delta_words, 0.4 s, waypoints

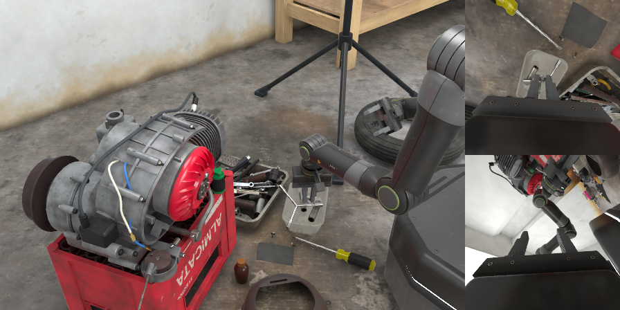R 391 802 1279, -63 -23 -74, 38 74 -56, 58. L 188 977 1145, -1 99 16, -100 -1 -2, 13. Camera 1117, -2 58 82, 100 4 0

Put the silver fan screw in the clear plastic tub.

R right 0 L right 10 down 42 away 9 tipaway 2 ccw 2 tipright 4 close 13
